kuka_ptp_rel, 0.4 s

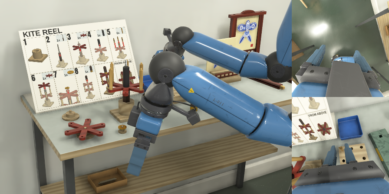R joints 23 6 100 -25 -72 -142, 517 -494 118, 34 -57 -75, -86 -51 0, 28. L joints -5 15 104 1 -104 -3, 561 171 155, 26 -4 -97, -14 -99 0, 94. Torso joints 687. Base. Camera 525 1033 675, 2 -92 -40, -100 -3 1

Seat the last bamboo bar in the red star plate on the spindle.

R: PTP_REL {A1 1.00, A2 1.03, A3 -8.04, A4 -0.66, A5 6.80, A6 2.28}
L: PTP_REL {A1 0.06, A2 -0.08, A3 0.14, A4 0.04, A5 -0.03, A6 -0.04}
